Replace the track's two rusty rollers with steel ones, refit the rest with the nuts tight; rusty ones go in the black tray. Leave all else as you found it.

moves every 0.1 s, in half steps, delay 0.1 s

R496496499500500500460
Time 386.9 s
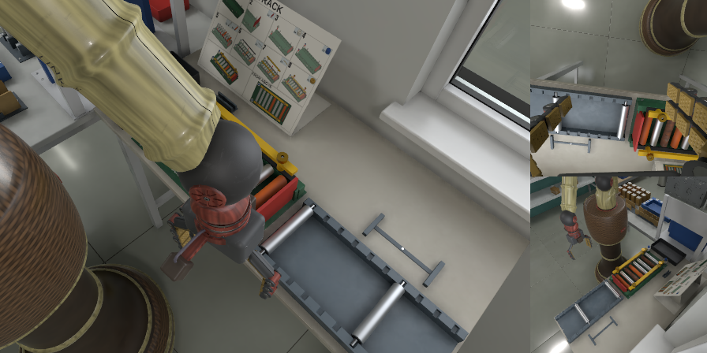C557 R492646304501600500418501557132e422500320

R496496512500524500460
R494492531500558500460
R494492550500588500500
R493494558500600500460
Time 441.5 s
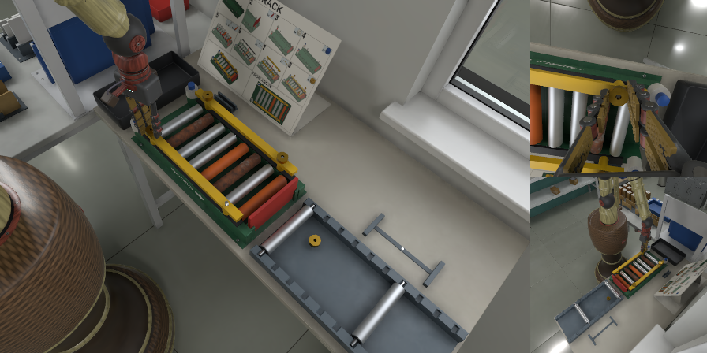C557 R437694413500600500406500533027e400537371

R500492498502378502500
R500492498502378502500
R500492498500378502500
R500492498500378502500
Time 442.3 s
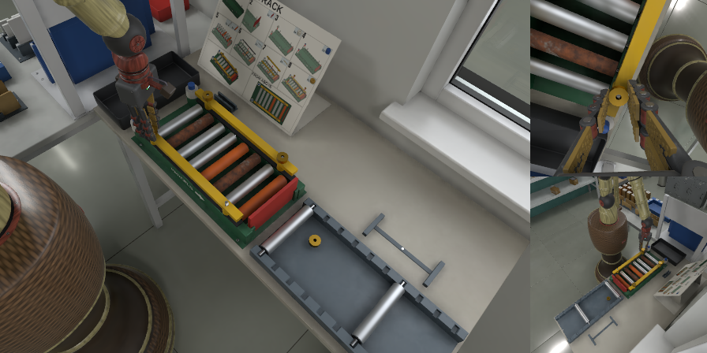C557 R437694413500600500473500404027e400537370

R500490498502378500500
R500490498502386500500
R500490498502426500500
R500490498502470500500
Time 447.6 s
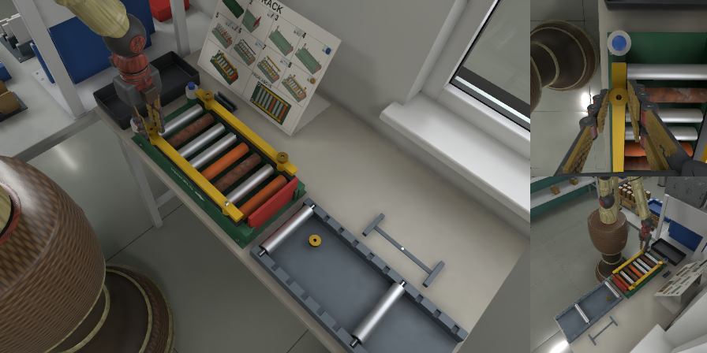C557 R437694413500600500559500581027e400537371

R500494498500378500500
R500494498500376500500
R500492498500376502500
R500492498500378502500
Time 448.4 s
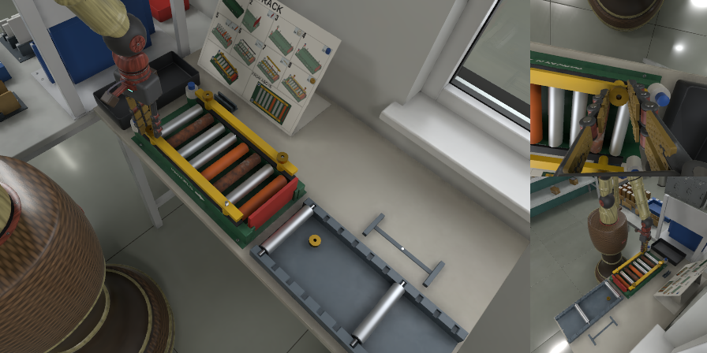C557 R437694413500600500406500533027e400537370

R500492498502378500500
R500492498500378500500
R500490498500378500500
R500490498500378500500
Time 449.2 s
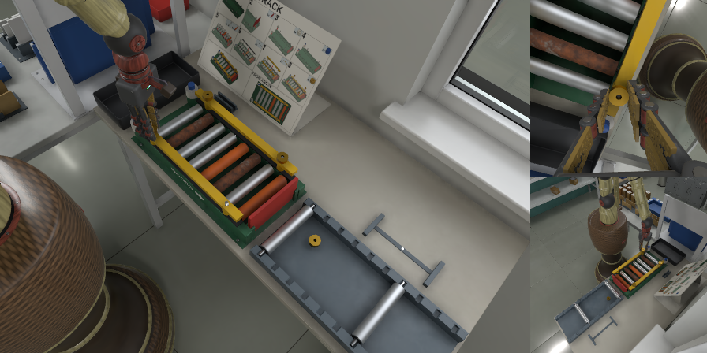C557 R437694413500600500473500404027e400537370

R500490498502376500500
R500490498502386500500
R500490498502426500500
hold
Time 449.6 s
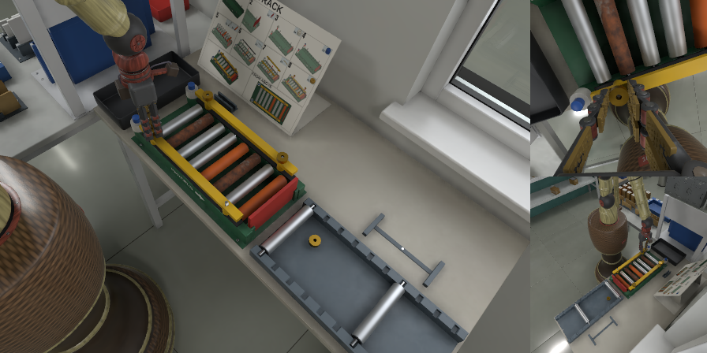C557 R436694413500600500556500417027e400537370

hold
hold
R500490498502502500510
R500490498502504500508
R500490498502512500500
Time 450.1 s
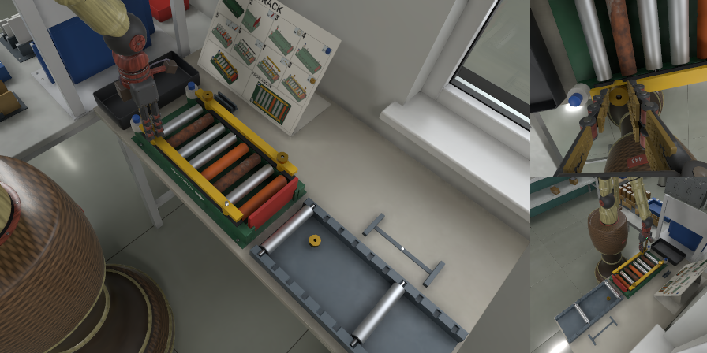C557 R436694413500600500557500418027e400537370

R500490498500528500500
R500490498500564500500
R500490498500598500500
R499492494500618500500
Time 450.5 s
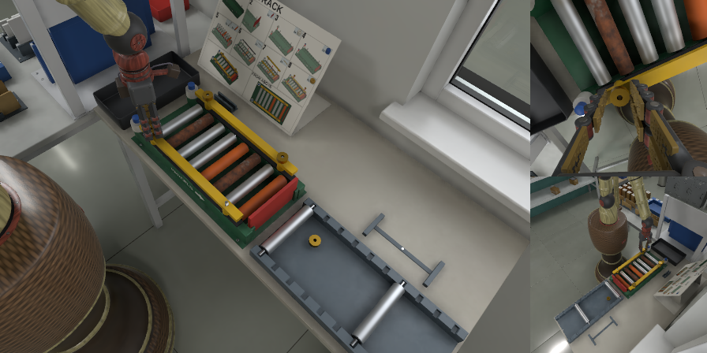C557 R437693414500600500528500404035e400537370

R499500496500622500500
R500500498498622500500
R500500498498622500500
R498498498498622500500
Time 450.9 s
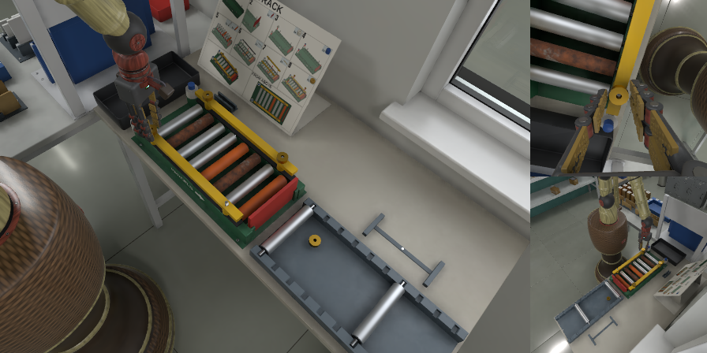C557 R437693413500600500445500417035e400536370

R499498496500622500500
R499498496500622498500
R501498496498622500500
R500498498498622500500
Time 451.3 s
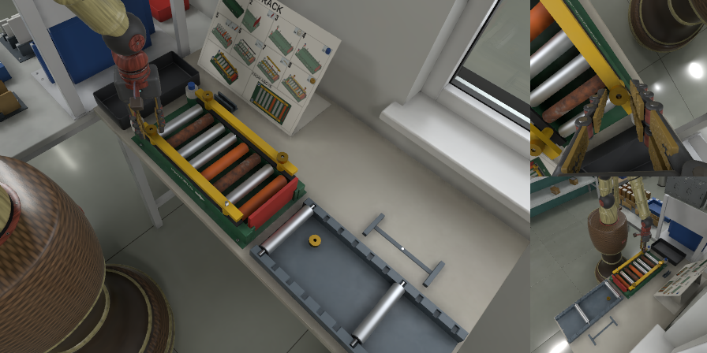C557 R437693413500600500401500489035e399536370

R500498500500622500500
R498498498500622500500
R499496496500622500500
R500496498500622500500
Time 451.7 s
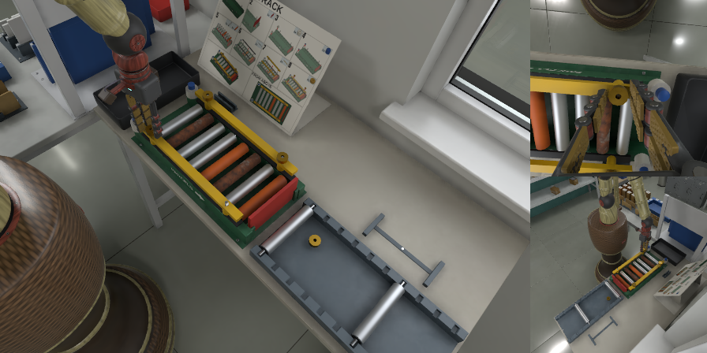C557 R437694413500600500428500569035e400537370

R500498498500622500500
R500498498498622500500
R500498498498622500500
R500496498500622500500
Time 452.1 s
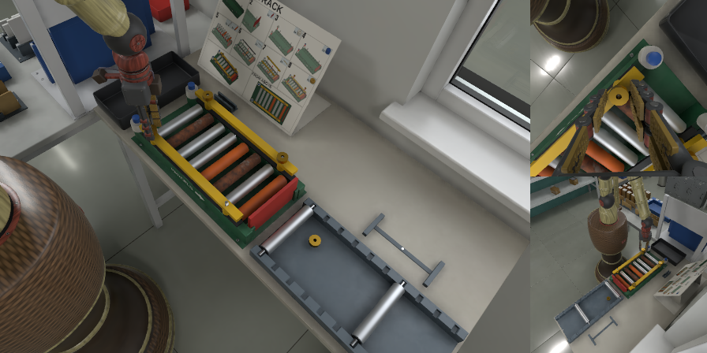C557 R437694413500600500507500600035e400537370

R498498498500622500500
R498498498500622498500
R500498498498622498500
R500498498500622500500
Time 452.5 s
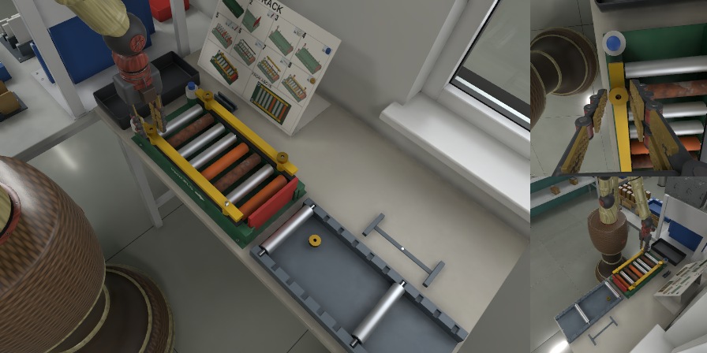C557 R437694413500600500587500549035e400536371

R500498498500622500500
R498498498500622500500
R498496498500614500500
R498496498500574500500
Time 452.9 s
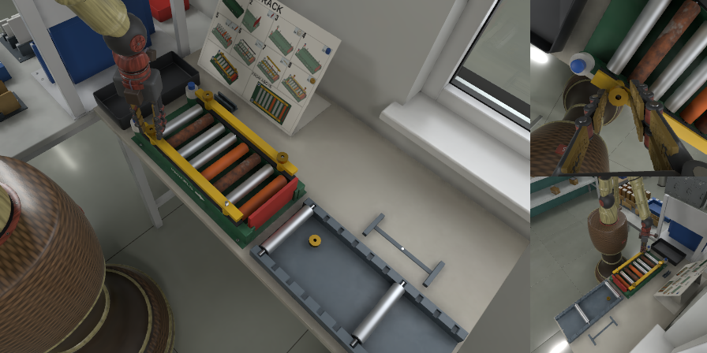C557 R437694413500600500594500466035e400537371

R500498498500530500500
R500498498
hold
R500496498500498500487
hold
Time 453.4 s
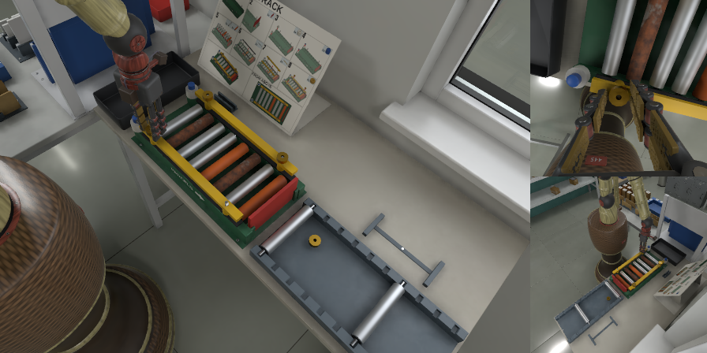C557 R437694413500600500589501454035e400537371

R500498498500496500500
R500498498500488500500
R500498498500472500500
R498496498500436500500
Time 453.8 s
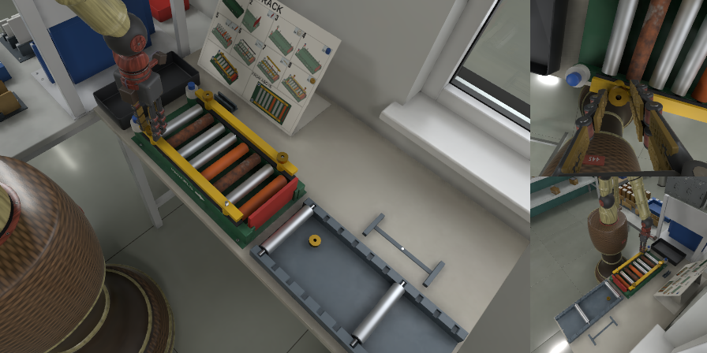C557 R437694413500600500591500458032e400537371

R501496496500400500500
R501496496502382500500
R501496496502378500492
R501494496502378500500
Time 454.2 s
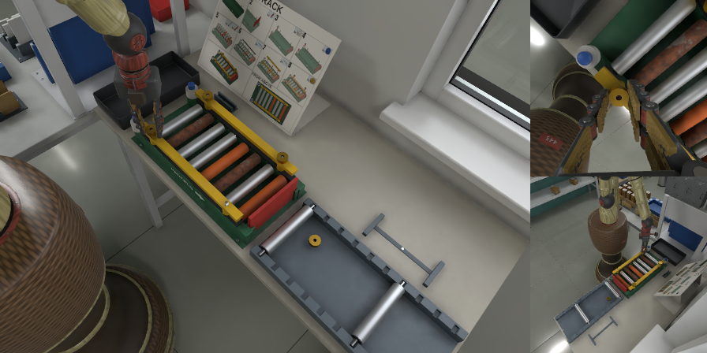C557 R436694413500600500598500518028e400537371

R502494496500378500500
R502494498500378500500
R502494498502378500500
R502494498502378500500
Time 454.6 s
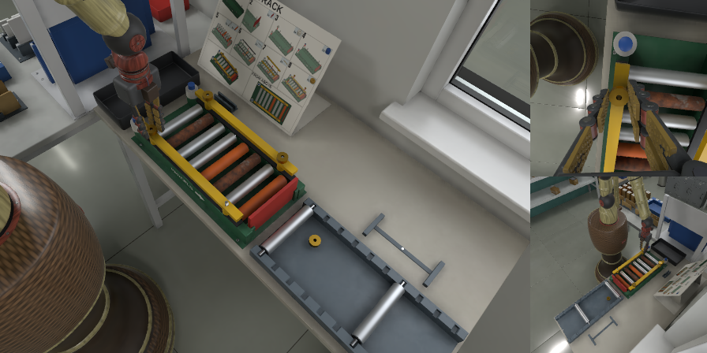C557 R436694413500600500549500587027e400537371

R502494498502378500500
R502494498502378500504
R502494500502378500500
R500492500502378500500
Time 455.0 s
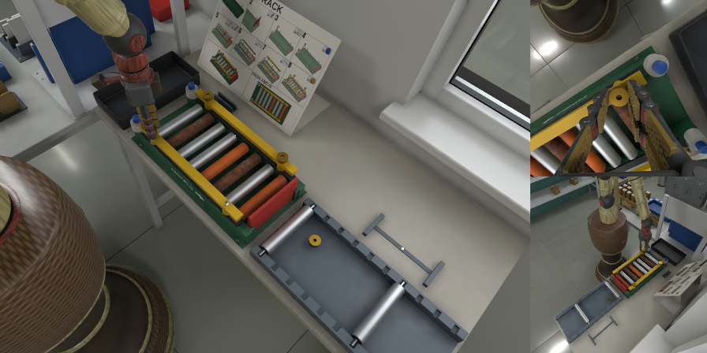C557 R436694413500600500465500594027e400537371

R500492500502378500500
R500492500502378500500
R500492500502378500500
R500492500502378502500
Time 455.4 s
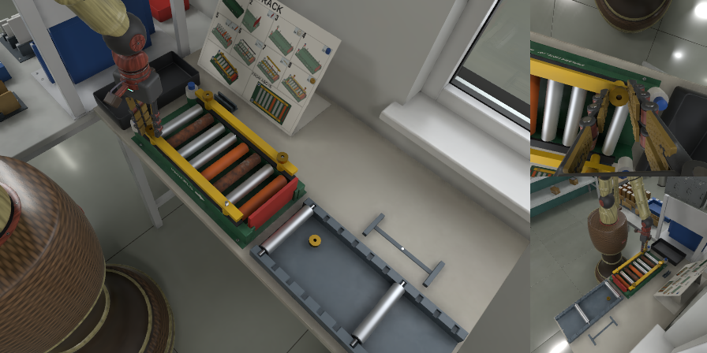C557 R437694413500600500406500533027e400537370

R500492500502378502500
R498492498502378502500
R498492498502378500500
R498490498502378500500
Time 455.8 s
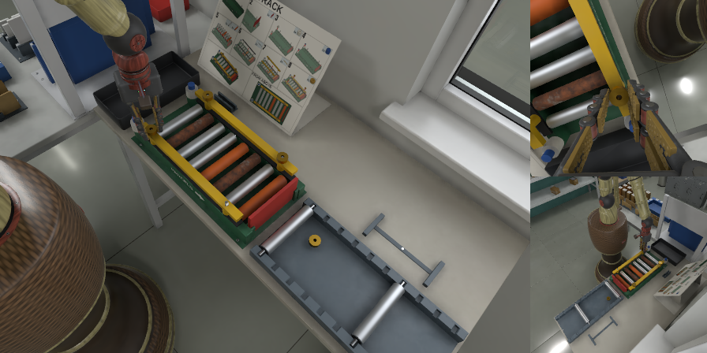C557 R437694413500600500414500449027e400537370

R498490498500378502500
R498490498500376502500
R498490498502376500500
R498490498502378500500
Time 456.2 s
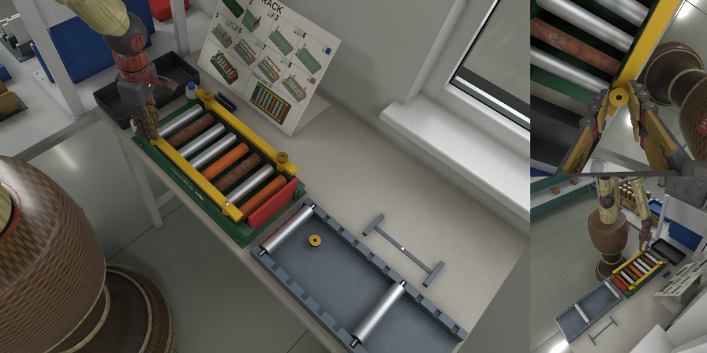C557 R437694413500600500496500400027e399536370

R499490496500386502500
R501490496500426502500
hold
R501490496502496500500
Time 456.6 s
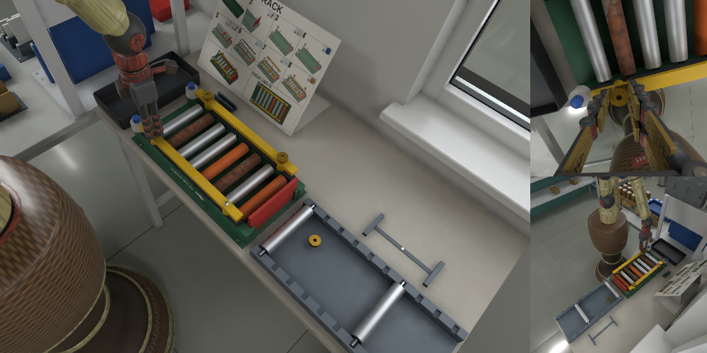C557 R437694413500600500556500417027e399536370

hold
hold
R501490496500502500510
R501490496500504500508
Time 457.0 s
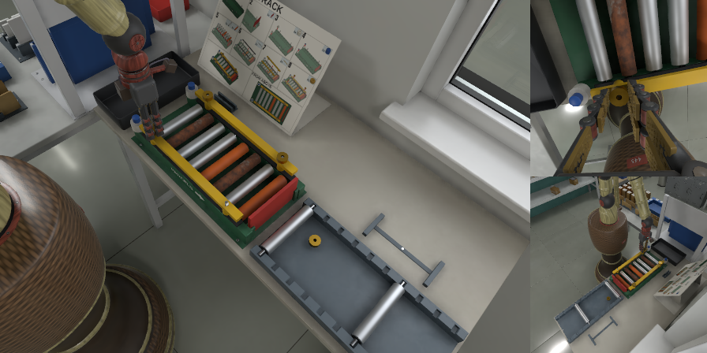C557 R437694413500600500558500418027e399536370

R501490496500514502500
R501490496500528500500
R501490496500562500500
R500490498500594500500
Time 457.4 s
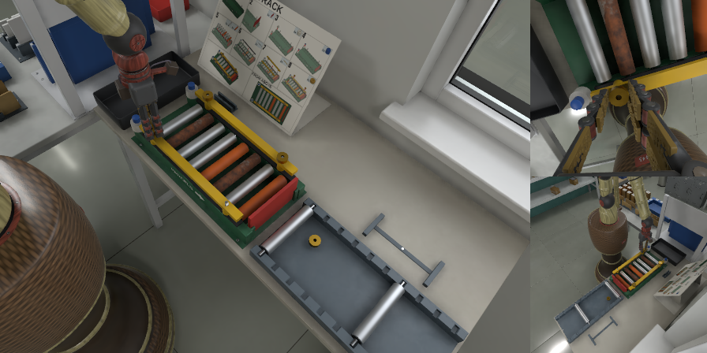C557 R437694413500600500546500411033e400536370

R499494496500612500500
R498502498498616500500
R500502498498616500500
R500500498500614500500
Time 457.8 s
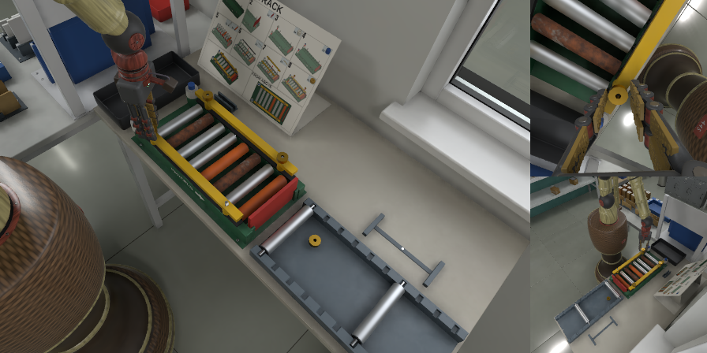C557 R437693413500600500469500405035e399536370

R500498498500614500500
R498498498500614500500
R500498498500614500500
R500498498500614500500
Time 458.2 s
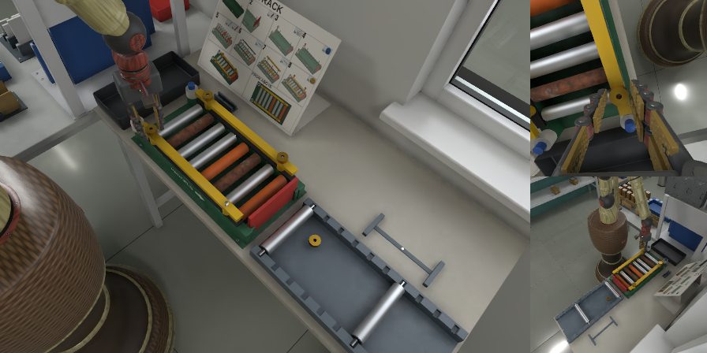C557 R437693413500600500409500458035e400536370

R500498498498616500500
R498498498498616500500
R498496498500614500500
R501496496500614500500
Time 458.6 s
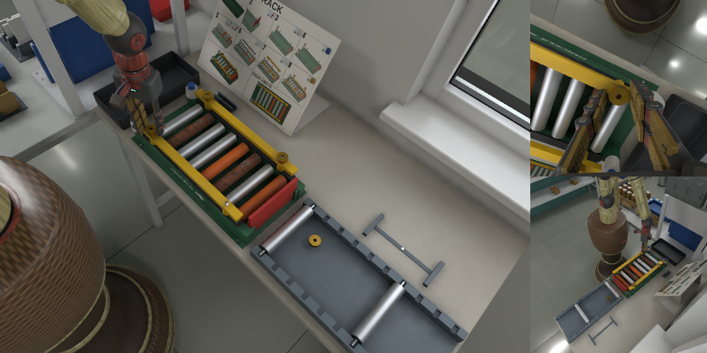C557 R437693413500600500408500538035e400536370

R501498496500614500500
R500500498500608500500
R500498498500570500500
hold
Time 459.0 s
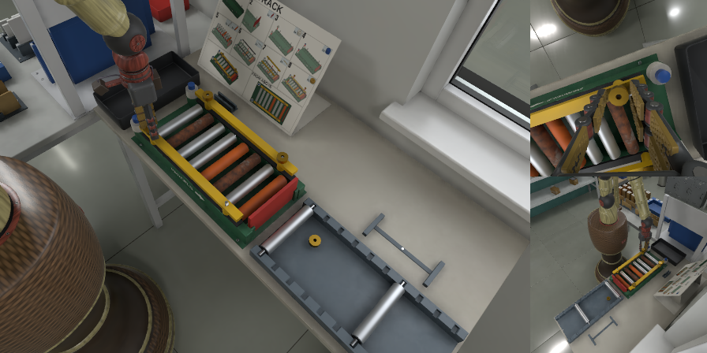C557 R437694413500600500464500593035e400536370

hold
hold
R498498498500498500487
R498498498500496500500
R500498498500488500500
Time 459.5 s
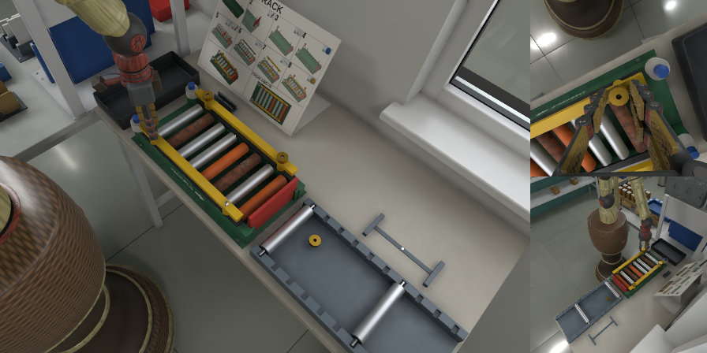C557 R437694413500600500464500593035e400536370

R500496498500474500500
R500496498500440500500
R500496498500406500500
R500496500502388500500
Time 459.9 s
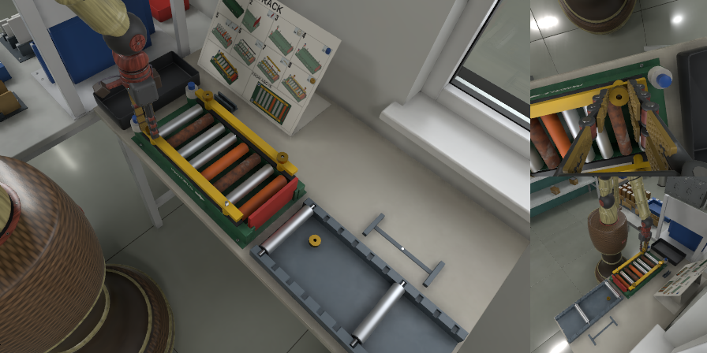C557 R437694413500600500438500578028e400536370

R500496500502386500500
R498494498502386500492
R498494498502386500500
R498494498500386500500
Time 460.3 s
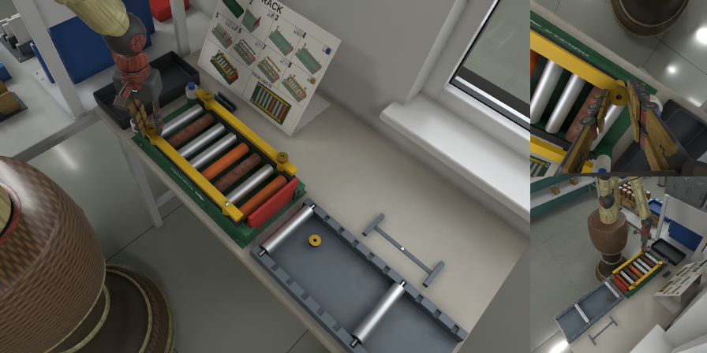C557 R437694413500600500400500508027e400536370

R498494498500386500504
R498494498500384502500
R498492498502384502500
R498492498502386502500
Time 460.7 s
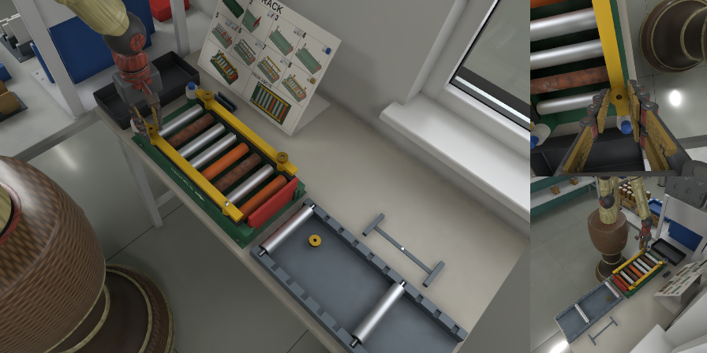C557 R437693413500600500427500432027e399536370

R498492498500386500500
R498492498500386500500
R501492496500386500500
R501490496500386502500
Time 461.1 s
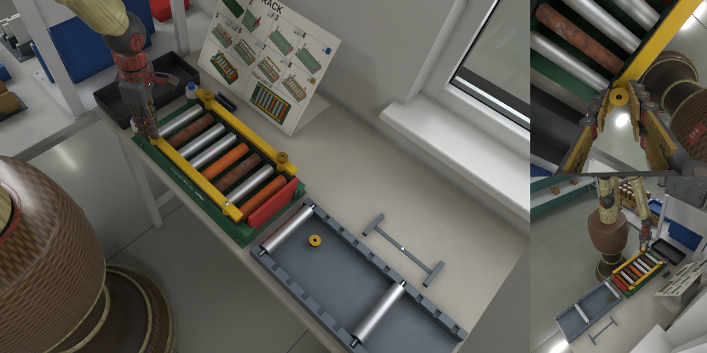C557 R437693413500600500499500400027e399536370

R501490496500392500500
R500492498502430500500
hold
R500498498500496500500
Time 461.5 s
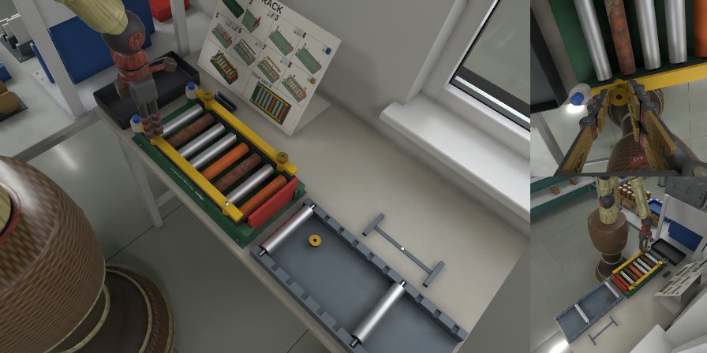C557 R437692413500600501557500418027e399536370

R500498498
hold
R500496498500500500507
R500488498
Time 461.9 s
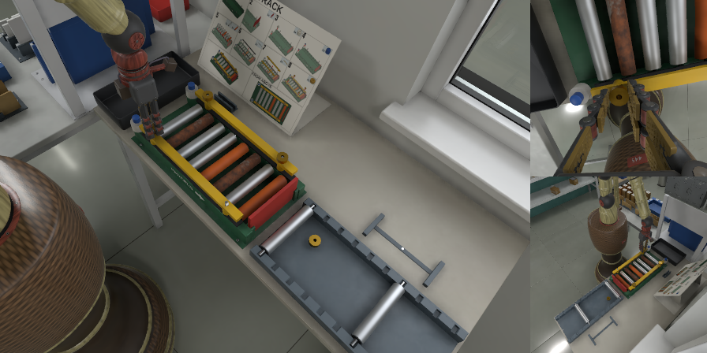C557 R437693413500600500557500418027e399536370

R500476498
R500466498
R502462496500504500500
R521468497500516502500
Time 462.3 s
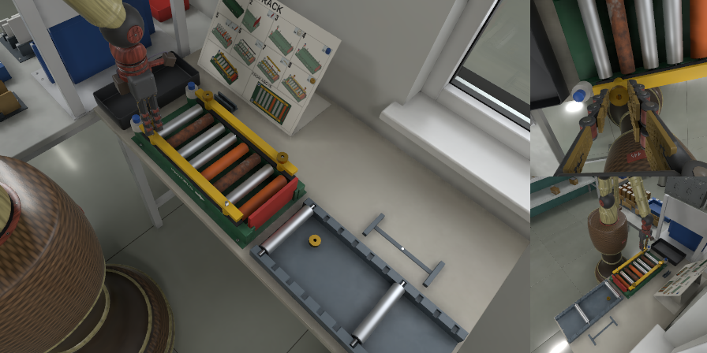C557 R437688413500600500557500418028e397534368

R545476498500530502500
R577486496500550500500
R600494489500568498500
R607496470500576500500
